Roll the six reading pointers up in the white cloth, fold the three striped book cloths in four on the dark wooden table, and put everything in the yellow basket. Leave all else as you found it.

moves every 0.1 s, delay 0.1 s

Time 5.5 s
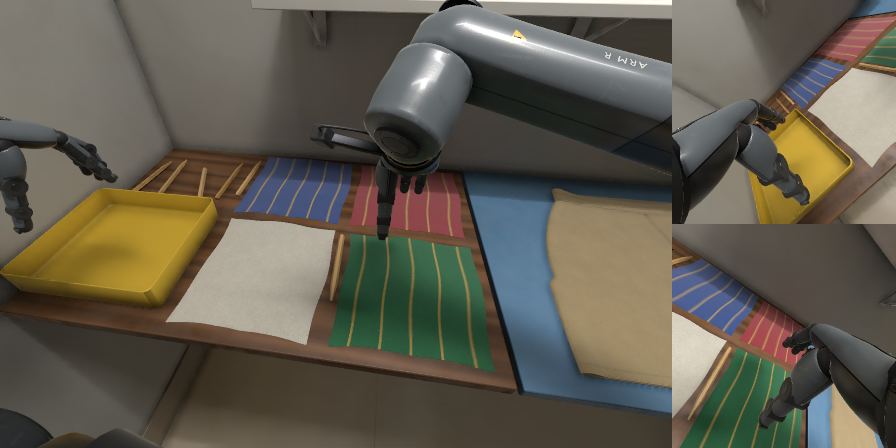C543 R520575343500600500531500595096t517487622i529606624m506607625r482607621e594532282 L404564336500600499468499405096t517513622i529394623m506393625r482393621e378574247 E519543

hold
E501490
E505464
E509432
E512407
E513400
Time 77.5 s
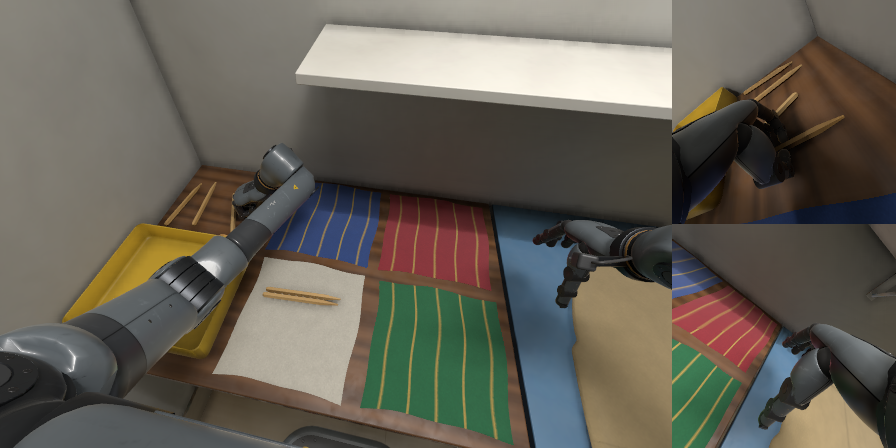C550 R591610319500600500519500598096t517487622i529606623m506607625r482607621e624527222 L442657391499600501600501495001t517467608i525443609m506456575r487460567e443602303 E511550

Lt500498498m500500497r500500497
Lt501496499i500503499
Lm500500497r500500497
Lm500500497r500500497
Lt500497499i500503499m500500497
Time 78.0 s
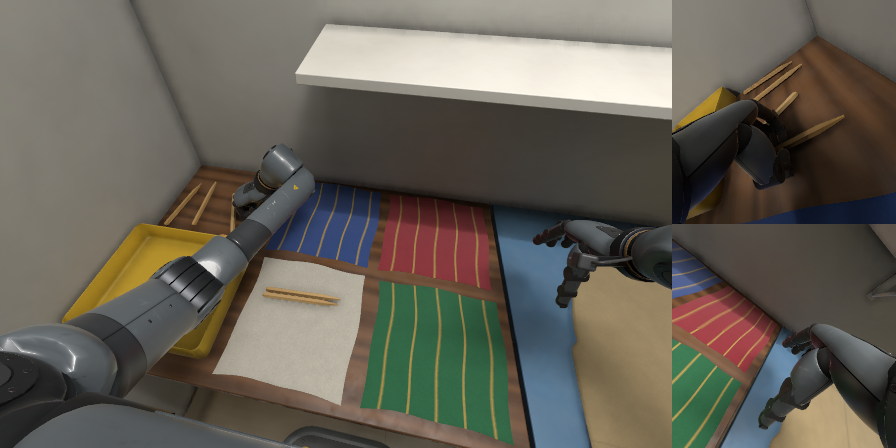C550 R591610319500600500519500598096t517487622i529606623m506607625r482607621e624527222 L442657391499600500600501495001t518467607i525443608m506456571r487460563e443602302 E511550

Lm500500497r500500497
Lm500500497
L500499500m500500497r500499498
L500497500
L500495500
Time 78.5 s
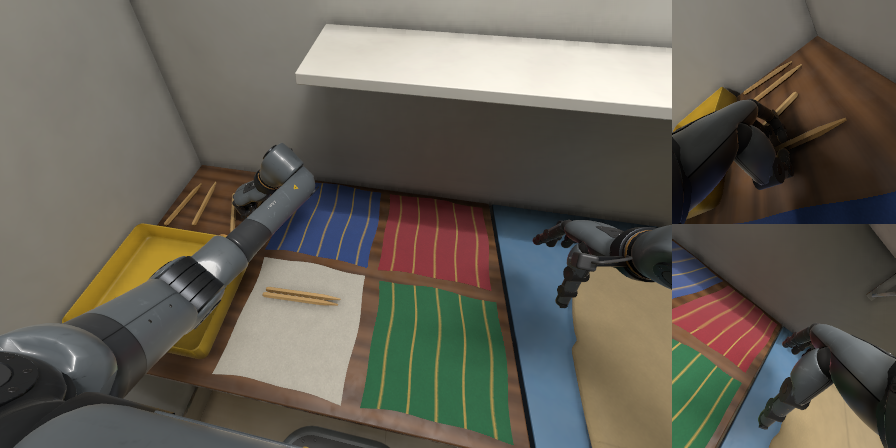C550 R591610319500600500519500598096t517487622i529606623m506607625r482607621e624527222 L442657391500600500600501495000t517467607i525443608m506456566r487459559e443602302 E511550

L499493499i500503499m500499499r500499499
L499491499
L500490500t501497500r500499499
L500491500i500503499
L500491500
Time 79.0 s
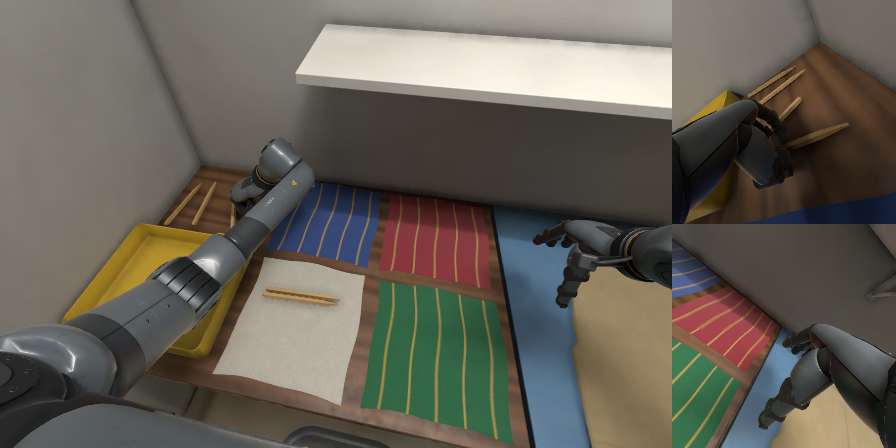C550 R591610319500600500519500598096t517487622i529606623m506607625r482607621e624527222 L442652391499600500600501495000t517466607i525444608m506455565r487458558e442602302 E511550

L500493500t501497499i500504498
Lt501496499
L500499500
hold
hold
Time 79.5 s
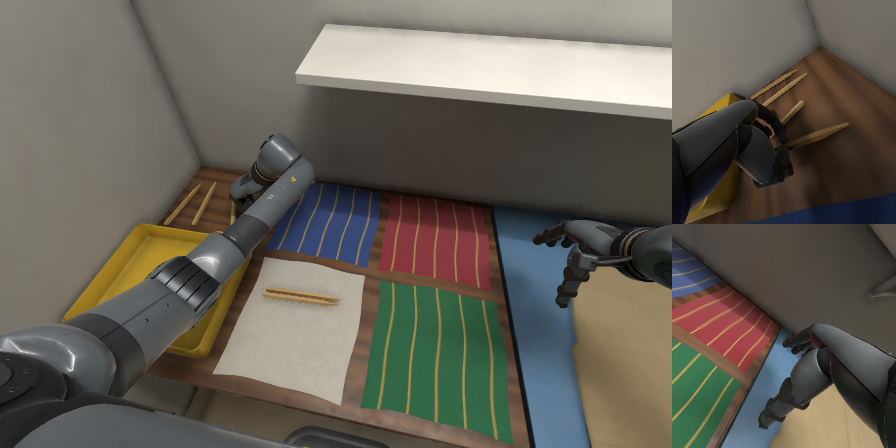C550 R591610319500600500519500598096t517487622i529606623m506607625r482607621e624527222 L442650391499600500600501495000t517466608i525444609m506455565r487458558e442602302 E511550

L502499499500502500500
L504498497500503500500
L506497494500504500500
L508497493500506500500
L511495491500508500500
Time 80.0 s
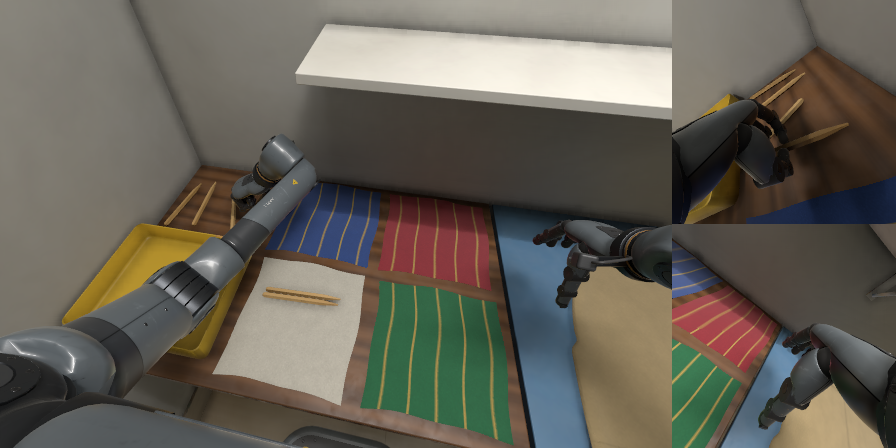C550 R591610319500600500519500598096t517487622i529606623m506607625r482607621e624527222 L444649389500600500600500490000t517466608i525444609m506455565r487458558e441603301 E511550

L513494488500510500500
L516494486500511500500
L517494484500513500500
L518493482500514500500
L517494481500514500500
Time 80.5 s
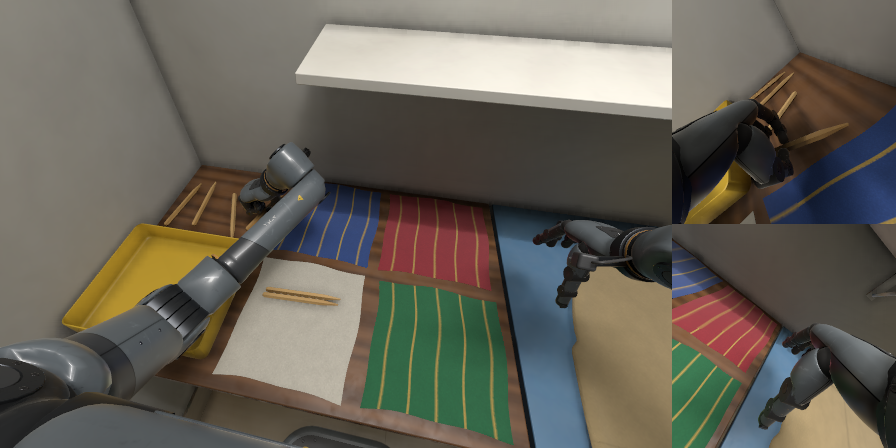C550 R591610319500600500519500598096t517487622i529606623m506607625r482607621e624527222 L453646382500600501595501469000t517466608i525444609m506455565r487458558e437608294 E511550

L517495481499515500500
L516496480499515500500e487506486
L515497480500515499500
L514499480500515499500
L514499479500515500500
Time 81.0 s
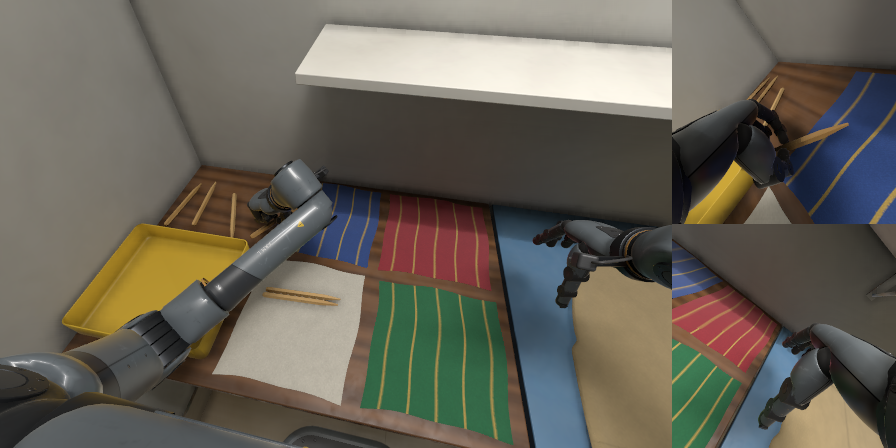C550 R591610319500600500519500598096t517487622i529606623m506607625r482607621e624527222 L462644371500600500583500444000t517466608i525444609m506455565r487458558e431613285 E511550

L512500479500515500500
L512501479500515500500
L512501478500515500500
L511501477500515500500
L510501477500515500500
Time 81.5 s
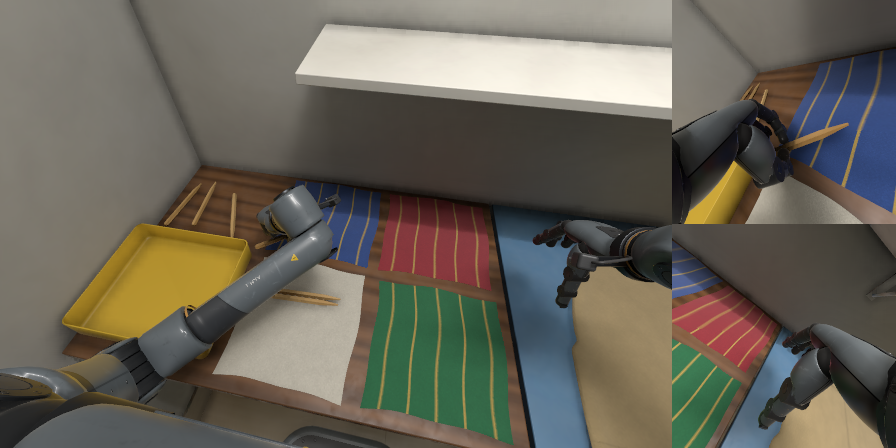C550 R591610319500600500519500598096t517487622i529606623m506607625r482607621e624527222 L469645360500600500564500423000t517466608i525444609m506455565r487458558e424615276 E511550

L510502477500515500500e482498485
L509503476500515499500e481497485
L508503475500515499500
L507503474500515500500
L506504473500516500500
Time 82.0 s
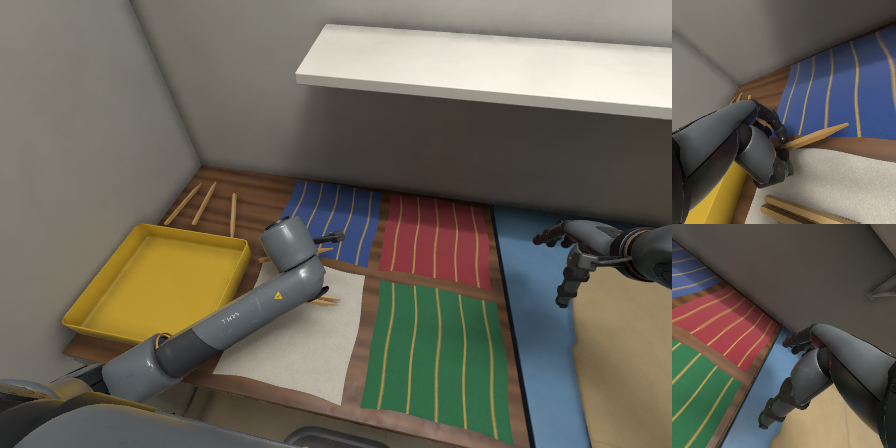C550 R591610319500600500519500598096t517487622i529606623m506607625r482607621e624527222 L474646346500600500539500408000t517466608i525444609m506455565r487458558e415614268 E511550

L505505472500515500500
L503505470500513500500
L501505469500511500500e480491481
L500507469500508500500e482490481
L500508473500506499500
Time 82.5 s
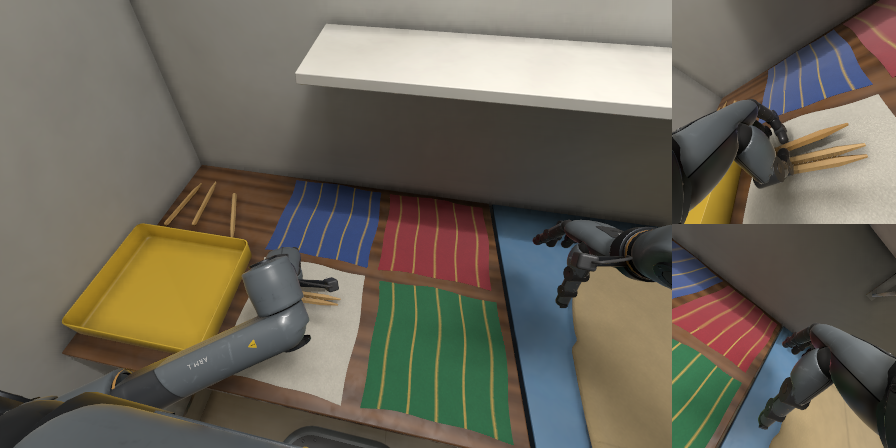C550 R591610319500600500519500598096t517487622i529606623m506607625r482607621e624527222 L476649330500600500515500401000t517466608i525444609m506455565r487458558e405611257 E511550

L500509481499505499500
L500509489499504500500
L499509496
L499508500
L500505501
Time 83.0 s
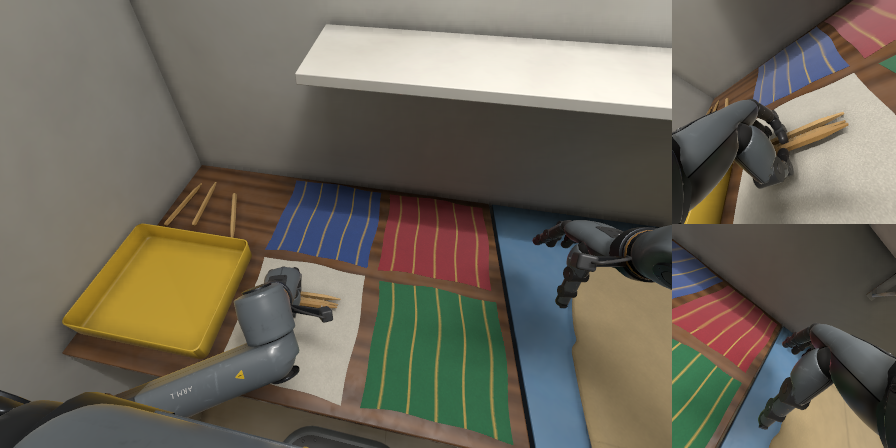C550 R591610319500600500519500598096t517487622i529606623m506607625r482607621e624527222 L475654323500600499508499400000t517466608i525444609m506455565r487458558e400608251 E511550

hold
hold
hold
Lt500498499i500502499
Lt500500501i500501500
Lt500501500i500499500
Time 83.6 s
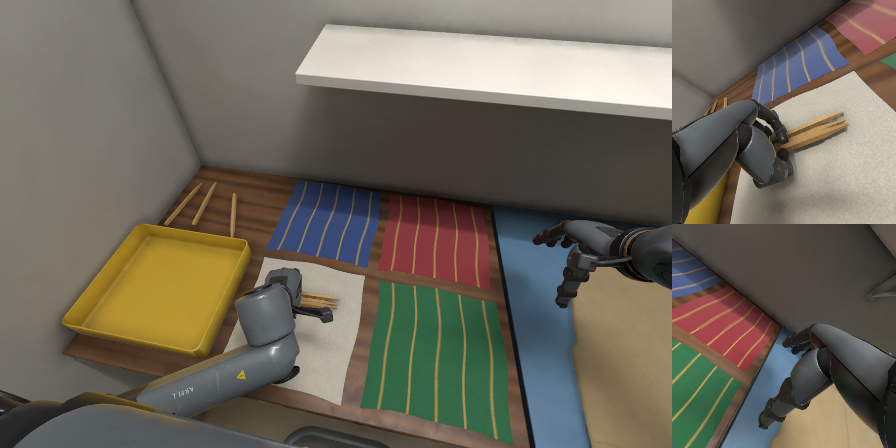C550 R591610319500600500519500598096t517487622i529606623m506607625r482607621e624527222 L476655323500600499508499400000t517466608i525444609m506455565r487458558e401608251 E511550

Lt500502500i500498500
Lt500503500i500497500
Lt500504500i500495500m500500501r500500501
Lt500505500i500493500m500501505r500501504
Lm500500506r500502506
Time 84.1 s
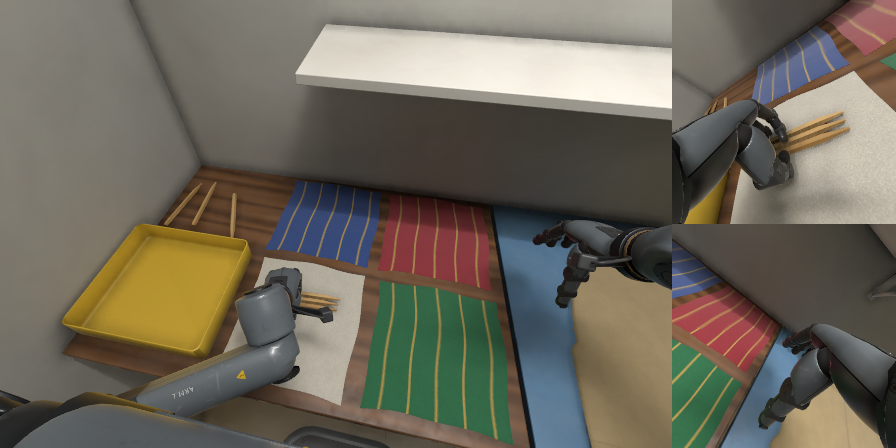C550 R591610319500600500519500598096t517487622i529606623m506607625r482607621e624527222 L476655323500600499508499400005t517469608i525440609m506455566r487458558e401608251 E511550

Lm500500506r500502506
Lm500500505r500501505
hold
hold
L500496499m500500501
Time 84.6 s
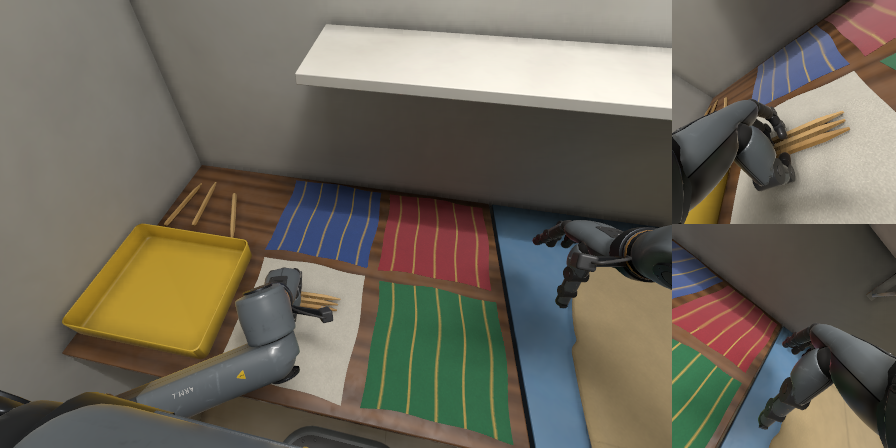C550 R591610319500600500519500598096t517487622i529606623m506607625r482607621e624527222 L476655323500600499508499400010t517472608i526435609m506456574r487460566e401608251 E511550

L500491499
L499489500501499500500
L499488502501498500500
L499488507500496500500
L498488514500493500500
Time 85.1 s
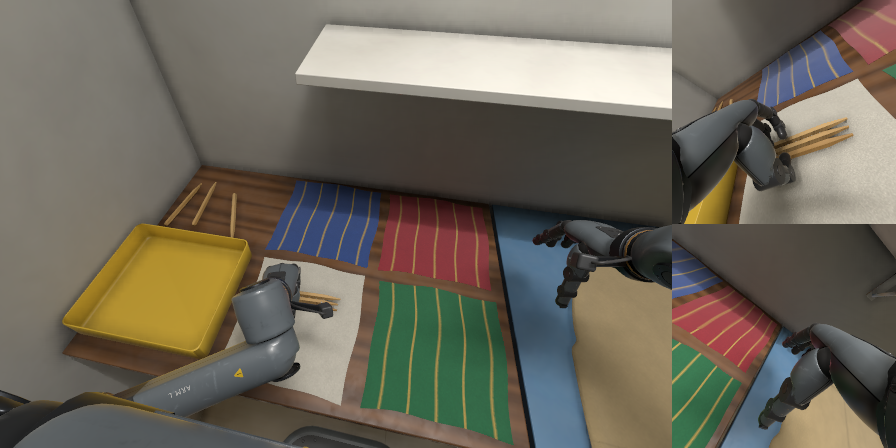C550 R591610319500600500519500598096t517487622i529606623m506607625r482607621e624527222 L475650324500600500510500401010t517472608i526435609m506456575r487460566e401608251 E511550

L496489522500491500500e511507517
L494490530500490500500
L492491532500488500500
L491492530500487500500
L490493528500485500500
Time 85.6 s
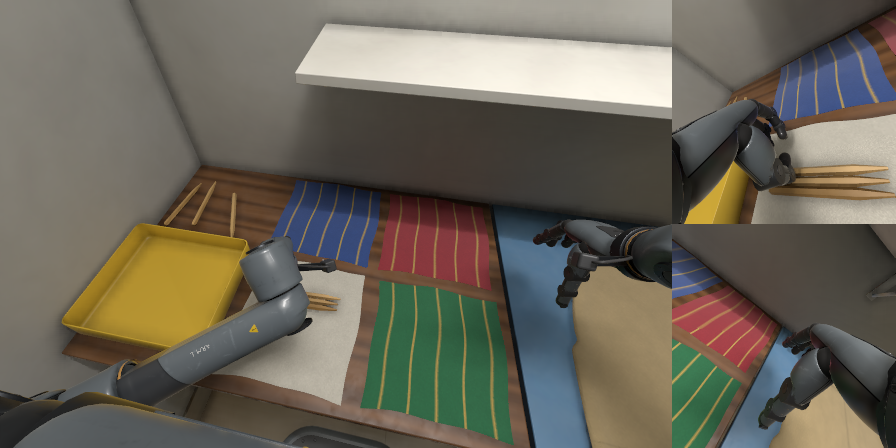C550 R591610319500600500519500598096t517487622i529606623m506607625r482607621e624527222 L472644338501600500529500404010t517472608i526435609m506456575r487460566e407612259 E511550

L489493528500484500500
L488494528500484500500
L488495527500485501500
L487495527500485501500e513499521
L486495526500484500500
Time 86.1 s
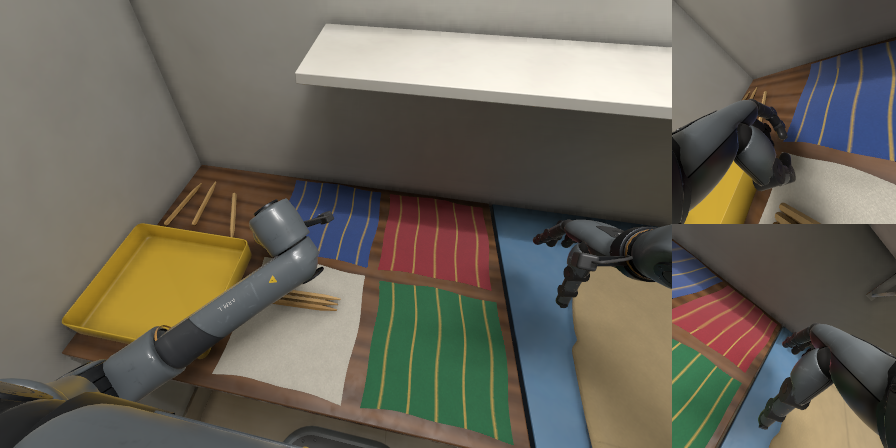C550 R591610319500600500519500598096t517487622i529606623m506607625r482607621e624527222 L466640353500600500556500417010t517472608i526435609m506456575r487460566e416615269 E511550

L485496525500484500500
L485497524500485500500
L484497523500485500500
L483498522500484500500
L482499519500484500500
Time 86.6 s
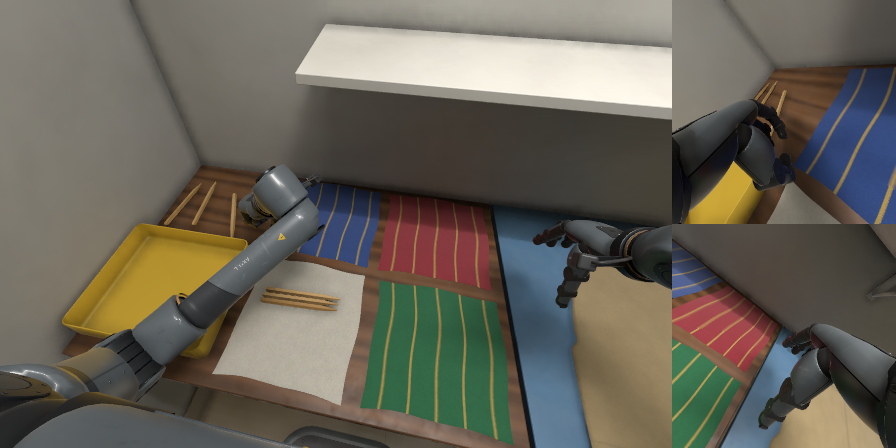C550 R591610319500600500519500598096t517487622i529606623m506607625r482607621e624527222 L457639366500600500578500437010t517472608i526435609m506456575r487460566e424614279 E511550

L482499518500485500500
L480500517500484500500
L479501516500484500500
L477503515500484500500e504493513
L474505515500484500500e502492513
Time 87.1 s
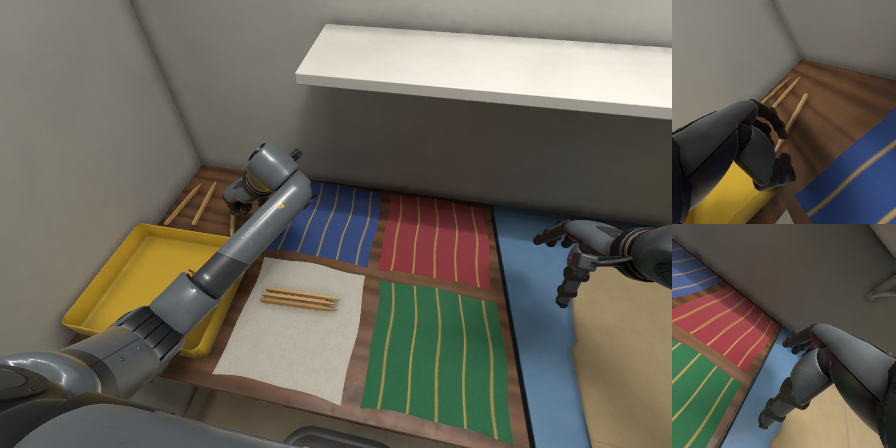C550 R591610319500600500519500598096t517487622i529606623m506607625r482607621e624527222 L447639376501600500593499463010t517472608i526435609m506456575r487460566e429611287 E511550

L473507514500484501500
L473509514500484500500
L474511513500484500500
L476512512500484500500
L481512510500485500500
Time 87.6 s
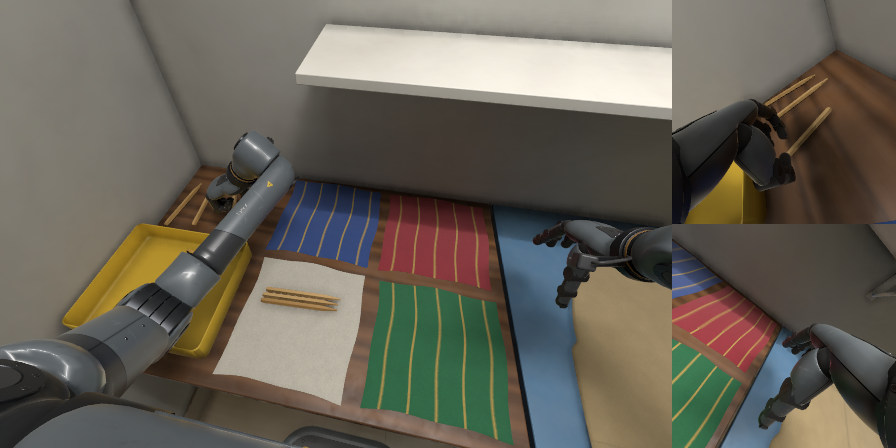C550 R591610319500600500519500598096t517487622i529606623m506607625r482607621e624527222 L432643383500600500600500493010t517472608i526435609m506456575r487460566e432607294 E511550

L486512509500487500500
L490512507500488501500
L493512506500490501500
L496513504501494500500
L498513503
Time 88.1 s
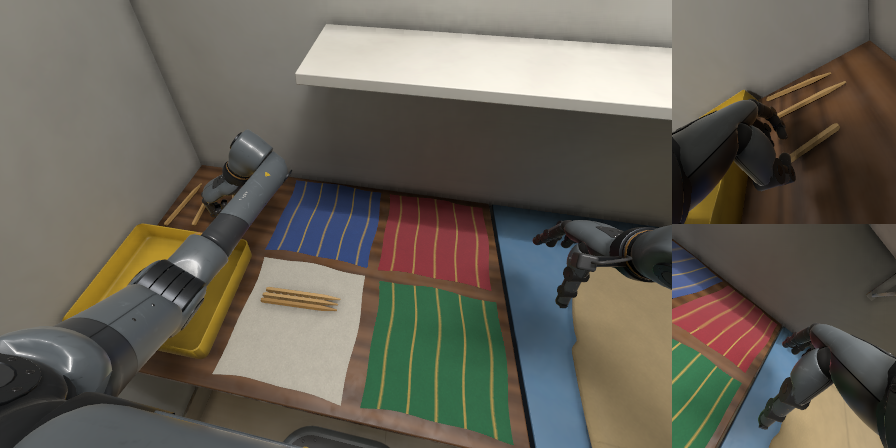C550 R591610319500600500519500598096t517487622i529606623m506607625r482607621e624527222 L425650387500600500599500516010t517472608i526435609m506456575r487460566e436602301 E511550

L499512502
L500509502500500500500
L500505501
L500502500
hold
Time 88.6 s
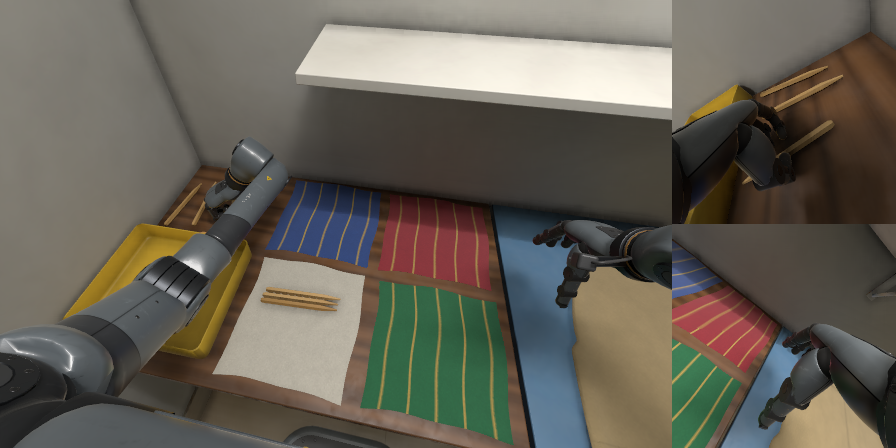C550 R591610319500600500519500598096t517487622i529606623m506607625r482607621e624527222 L425655388500600500599500516010t517472608i526435609m506456575r487460566e438601302 E511550

hold
L501501499
L502501498
L503502498
L503502498
hold
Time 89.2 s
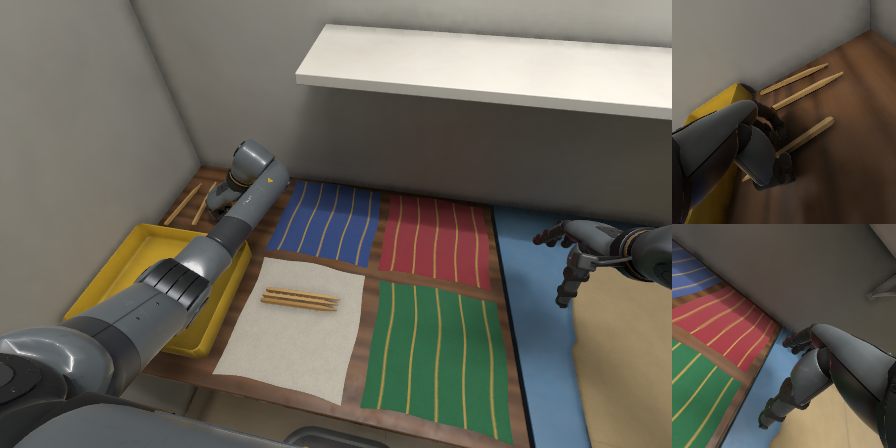C550 R591610319500600500519500598096t517487622i529606623m506607625r482607621e624527222 L426656387500600500599500516010t517472608i526435609m506456575r487460566e438602302 E511550

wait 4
L500501500
hold
hold
L500501500
hold
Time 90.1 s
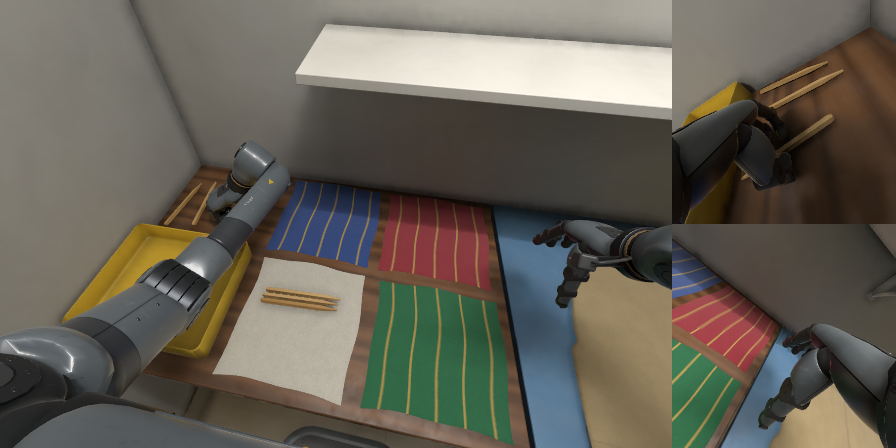C550 R591610319500600500519500598096t517487622i529606623m506607625r482607621e624527222 L426656387500600500599500516010t517472608i526435609m506456575r487460566e439602301 E511550

hold
L500501500
hold
L500501500
hold
Lt500495500i499505500
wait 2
Li499505500
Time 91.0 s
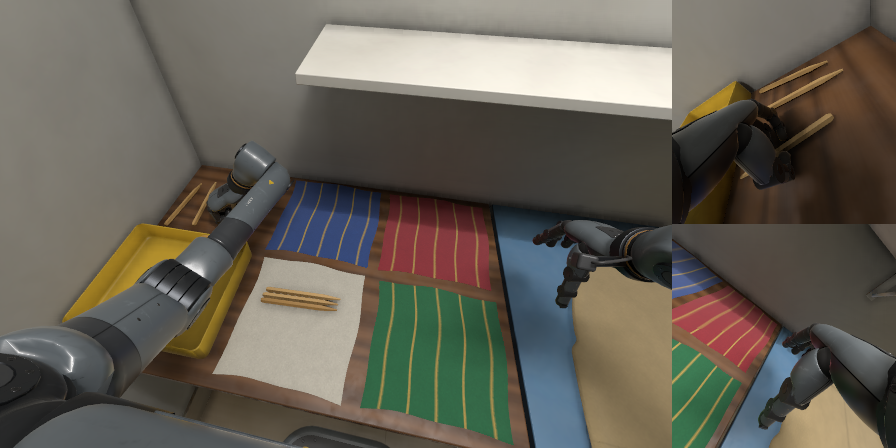C550 R591610319500600500519500598096t517487622i529606623m506607625r482607621e624527222 L426657387500600501599500516005t517469608i525439609m506456575r487460566e439602301 E511550

Li499505500
Lt501503500i500502500
Lt501500499i500501499
Lt501497498i500501498m500500497r500500497
hold
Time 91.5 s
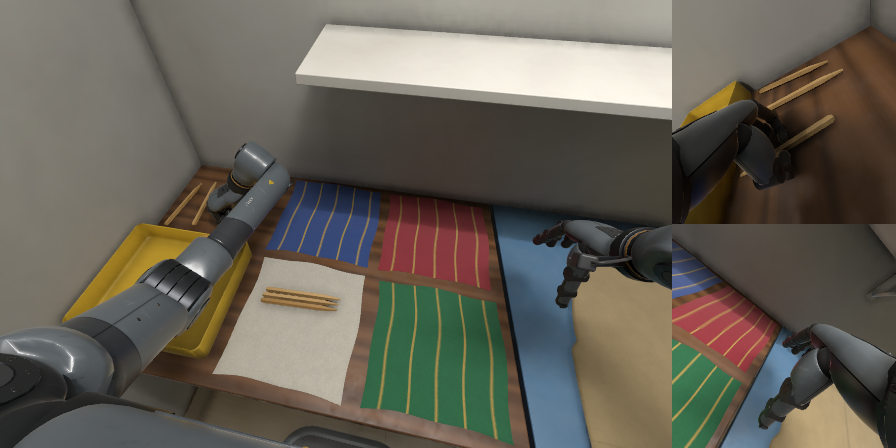C550 R591610319500600500519500598096t517487622i529606623m506607625r482607621e624527222 L426657387500600501599500516004t517470608i525443609m506456575r487460566e439602301 E511550

Lt500496499i500503499m500500497r500500497
Lm500500497r500500497
Lm500500497r500500497
Li500503499m500500497r500500497
Lt500496499m500500497r500499497
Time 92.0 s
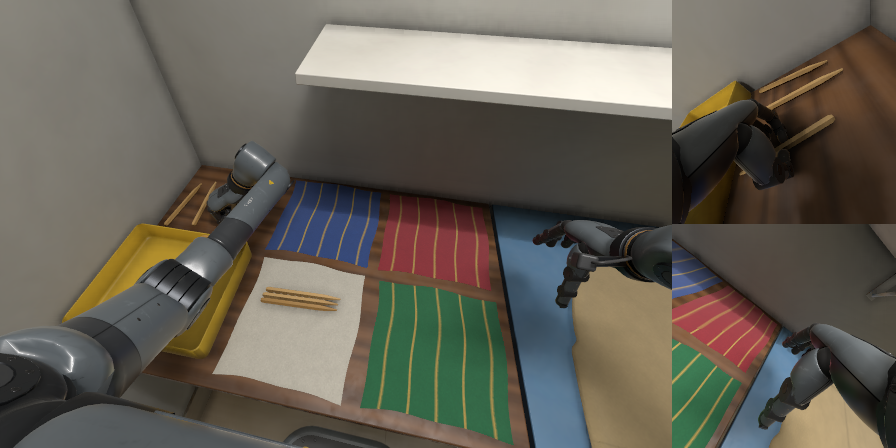C550 R591610319500600500519500598096t517487622i529606623m506607625r482607621e624527222 L426657387500600500599500516002t517468607i525443608m506456570r487460562e439602301 E511550

Lm500500497
L500499500
L500498500i500504499m500500498r500499499
L500495500
L499493499
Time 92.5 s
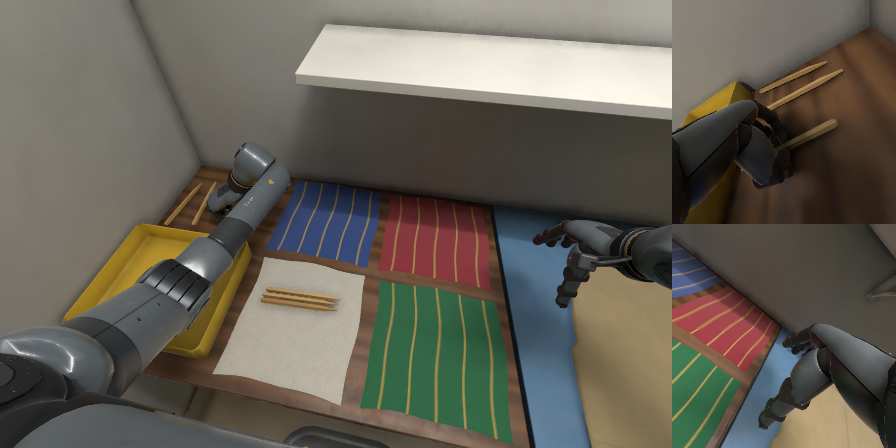C550 R591610319500600500519500598096t517487622i529606623m506607625r482607621e624527222 L426656387500600501599500516000t517466607i525444608m506456566r487459559e439602301 E511550

L499491500
L500491500
L500490500
L500491500
L500493500
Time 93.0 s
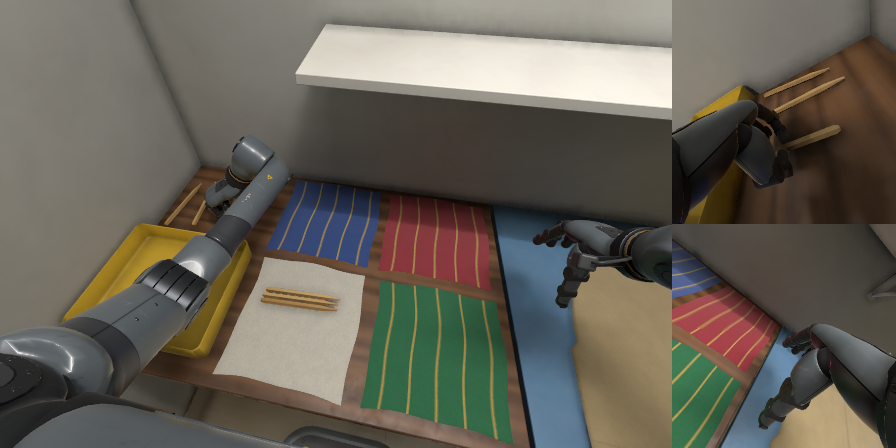C550 R591610319500600500519500598096t517487622i529606623m506607625r482607621e624527222 L426652387500600501599500516000t517466607i525444609m506456565r487458558e438602301 E511550

L500496500
hold
hold
L501498500499501500500
L502495500499502500500
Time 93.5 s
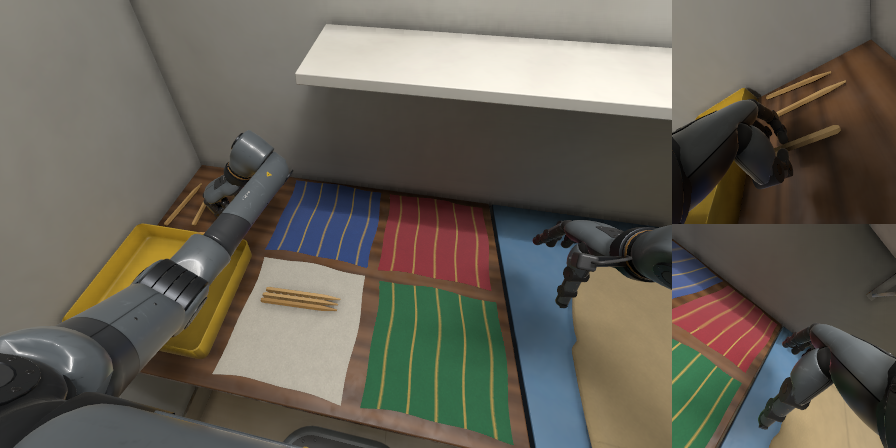C550 R591610319500600500519500598096t517487622i529606623m506607625r482607621e624527222 L426650387500600500599500516000t517466607i525444609m506456565r487458558e438602301 E511550

L504491500500504500500
L506488499500505500500t501497499i500504498
L509485499500505500500
L510485499500506500500
L513487498500508500500
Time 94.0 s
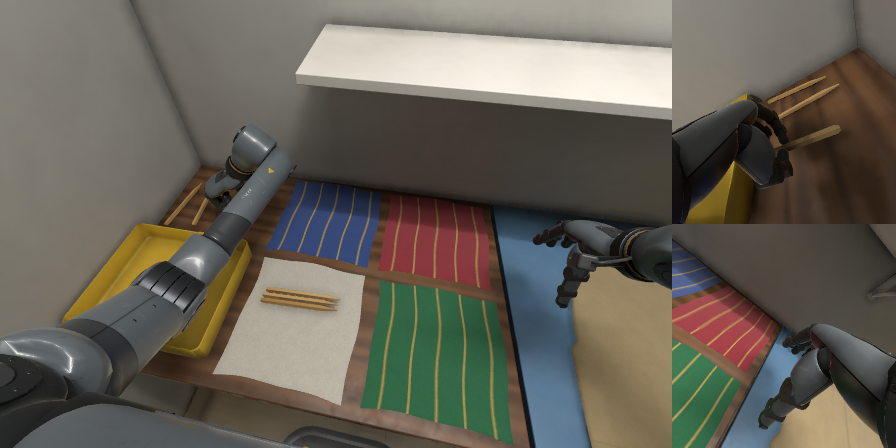C550 R591610319500600500519500598096t517487622i529606623m506607625r482607621e624527222 L430644387500600500600500508000t517466607i525445609m506456565r487458558e437603301 E511550

L514491497500510500500
L517494494500512500500
L519496491500513500500
L521497489500514500500
L522498487500515500500
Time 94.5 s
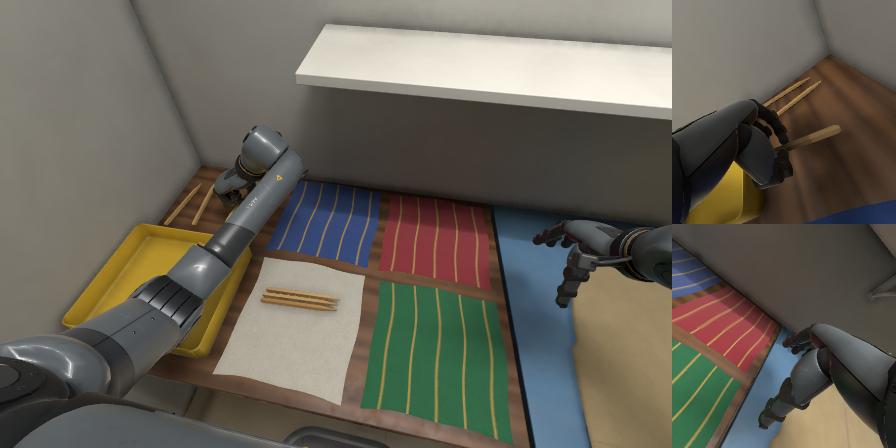C550 R591610319500600500519500598096t517487622i529606623m506607625r482607621e624527222 L439640384500600500599500487000t517466607i525445609m506456565r487458558e436606297 E511550

L522498484500515500500e492509486
L522498483500514500500
L521498483500514500500
L521498482500515500500
L520499481500515500500
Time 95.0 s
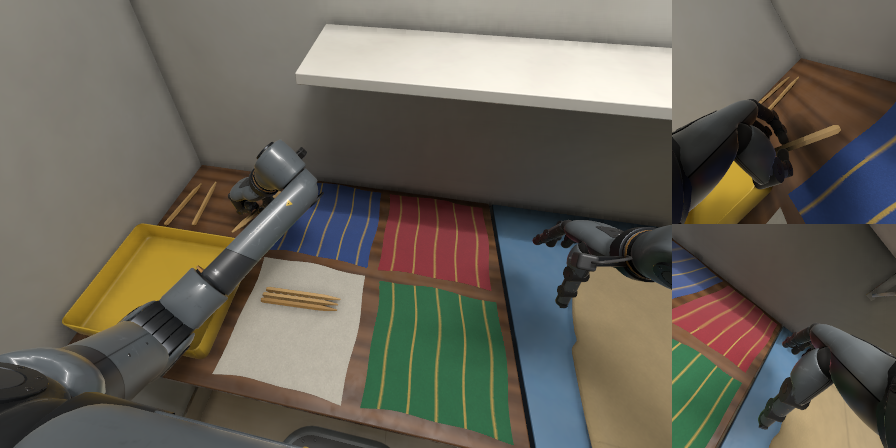C550 R591610319500600500519500598096t517487622i529606623m506607625r482607621e624527222 L451639375499600500592500460000t517466607i525445609m506456565r487458558e432611289 E511550

L518499482500514499500
L517500482500514499500
L516500483500515500500
L514501483500515500500
L513501482500515500500e486501487
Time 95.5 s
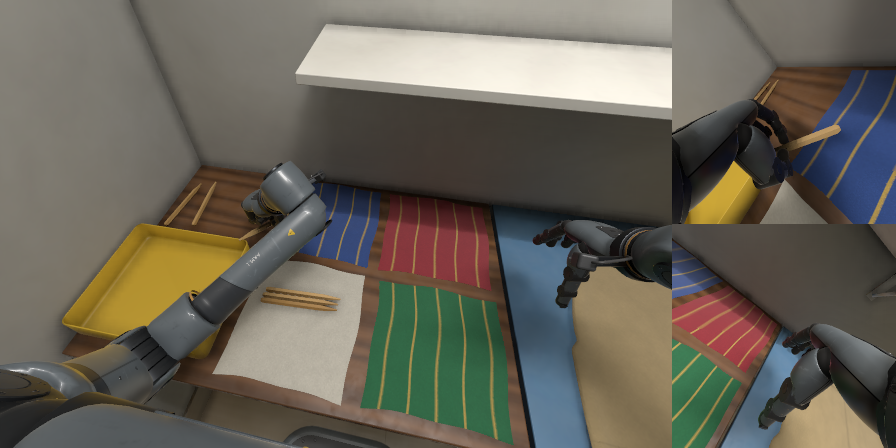C550 R591610319500600500519500598096t517487622i529606623m506607625r482607621e624527222 L461639365500600500575500434000t517466607i525445609m506456565r487458558e427615279 E511550

L513502482500515500500
L512503482500515500500
L512504481500515499500
L511504480500515499500
L511505479500515500500
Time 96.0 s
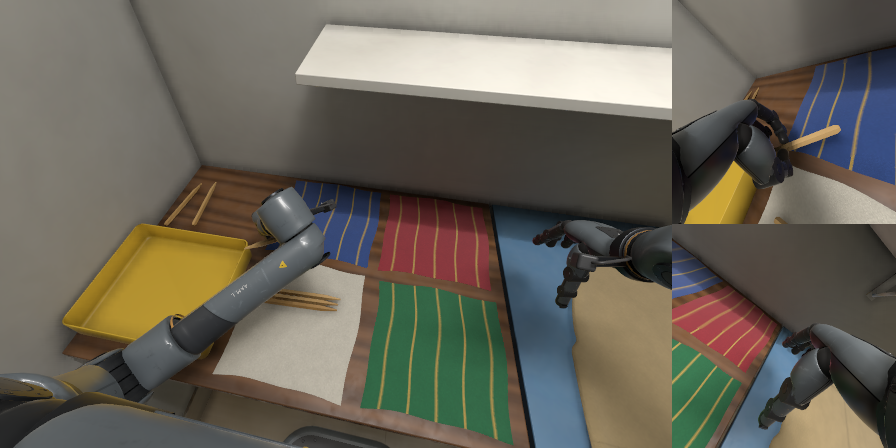C550 R591611319500600500519500598096t517487622i529606623m506607625r482607621e624527222 L468641356500600500556500417000t517466607i525445609m506456565r487458558e421615272 E511550

L510506479500515500500
L510507478500515500500
L510507477500515500500
L510507477500515500500e483494486
L509508476500514499500e483494487
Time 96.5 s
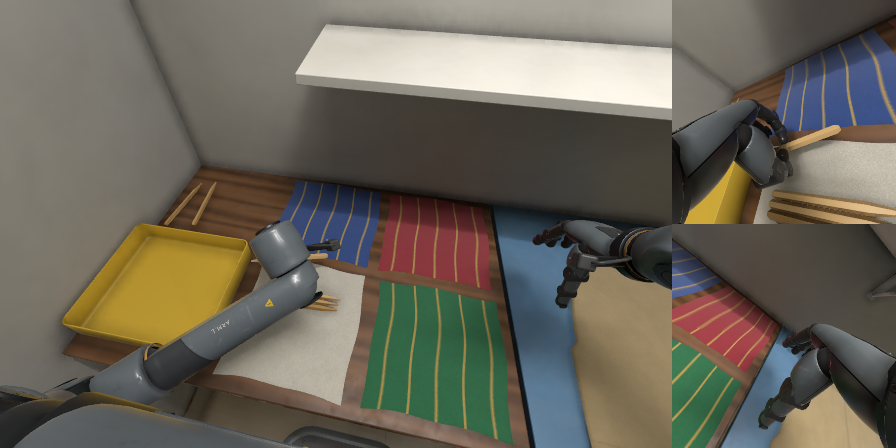C550 R591611319500600500519500598096t517487622i529606623m506607625r482607621e624527222 L473645343499600500530500405000t517466607i525445609m506456565r487458558e413615264 E511550

L509508474500511499500e487496485
L509509473500507500500e491497485
L507509476500505500500e494497486
L506510480499505500500
L504510486499504500500
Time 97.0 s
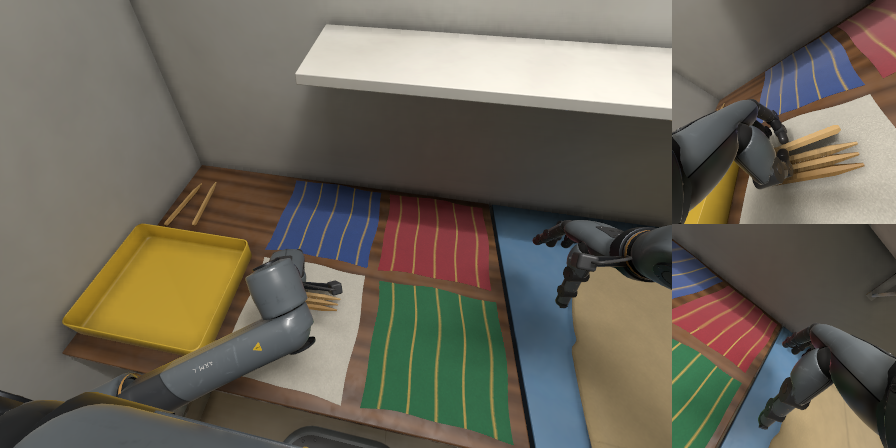C550 R591610319500600500519500598096t517487622i529606623m506607625r482607621e624527222 L478649330500600500514500401000t517466607i525445609m506456565r487458558e407612256 E511550

L501510493500503500500
L500509497
L500508499
hold
L500501500
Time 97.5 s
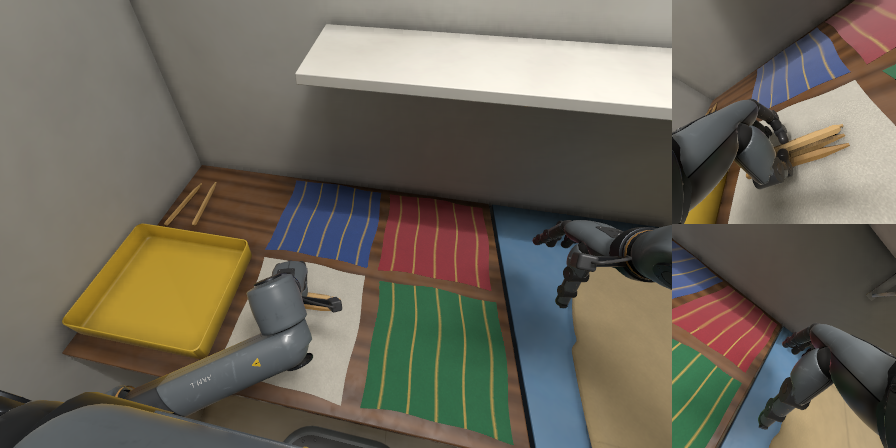C550 R591610319500600500519500598096t517487622i529606623m506607625r482607621e624527222 L479654327499600499510499400000t517466607i525445609m506456565r487458558e406612253 E511550

hold
hold
Lt501498500i500503498
Lt500499500i500501500
Lt500501500i500499500
